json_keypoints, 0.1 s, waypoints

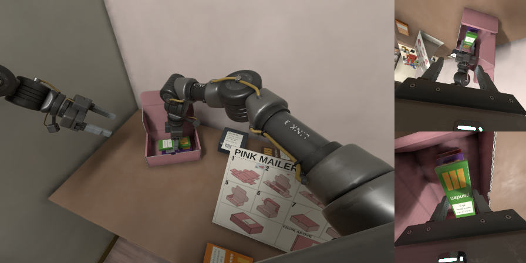R 630 -23 78, 0 14 -99, -100 4 0, 55. L 592 188 268, -3 -74 -67, 100 -4 0, 75. Base. Camera 130 -17 653, 68 -15 -72, -22 -98 0
{"right": {"points": [630.4, -38.8, 196.7, 667.9, -24.0, 77.6, 593.0, -21.2, 77.9]}, "left": {"points": [594.7, 276.9, 348.5, 639.2, 185.7, 268.7, 544.0, 189.4, 268.2]}, "base": [0.0, 0.0, 0.000]}

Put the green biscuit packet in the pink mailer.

{"right": {"points": [634.5, -40.4, 170.5, 670.0, -25.1, 51.5, 598.7, -21.8, 52.0]}, "left": {"points": [594.2, 277.2, 349.4, 638.8, 185.9, 269.7, 543.7, 190.1, 268.4]}}
